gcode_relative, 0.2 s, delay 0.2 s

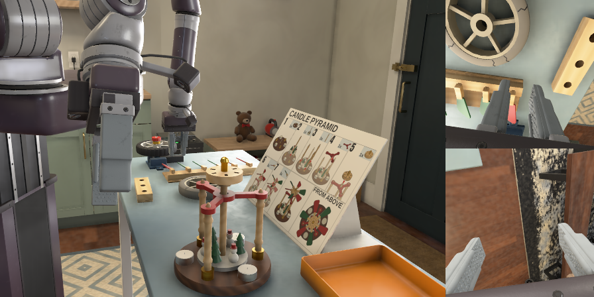R 322 -438 304, 15 -47 -87, 49 -73 48, 94. L 161 360 125, -10 14 -98, -88 -48 2, 27. Base. Camera 512 -824 459, -17 95 -26, 98 18 2

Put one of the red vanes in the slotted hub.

T1 G91 G1 X0.0 Y0.3 Z0.1 A0.0 B0.0 C0.0 S94.0
T2 G91 G1 X-11.9 Y23.7 Z-16.0 A2.0 B0.6 C0.1 S26.5
